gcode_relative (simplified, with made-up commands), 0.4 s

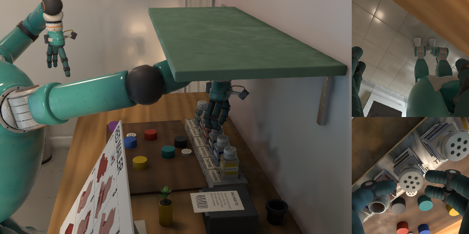R 545 -449 121, -9 -3 -100, -90 -42 10, 37, tips 0 -28 129, 12 26 131, -12 26 131. L 321 197 195, 0 1 -100, 0 -100 -1, 126, tips 0 75 145, 12 -74 147, -12 -74 147. Base. Camera -205 -1224 617, 56 73 -40, 79 -61 0

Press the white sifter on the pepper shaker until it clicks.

T1 G91 G1 X17.7 Y6.6 Z-1.5 A-1.7 B3.6 C-0.1 S36.8
